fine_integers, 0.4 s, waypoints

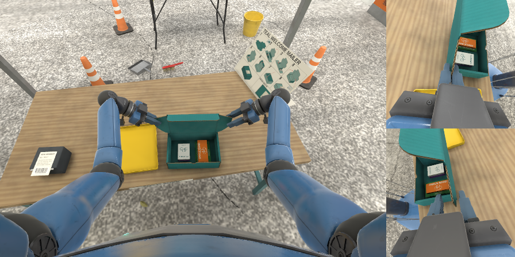R 588 -167 983, -2 75 -66, 100 1 -3, 36. L 586 160 977, -1 -76 -66, -100 -1 3, 6. Base. Head 0 57. Camera 100 0 1680, 54 0 -84, 0 -100 0
58771,-16747,98273,-17086,-17011,-7508,3598,58555,15969,97747,17275,-16843,7558,627,0,0,0,-13,10016

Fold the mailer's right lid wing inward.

58700,-16246,97836,-17086,-17009,-7505,0,58548,15963,97797,17280,-16858,7531,43,10,15,1,-9,10013
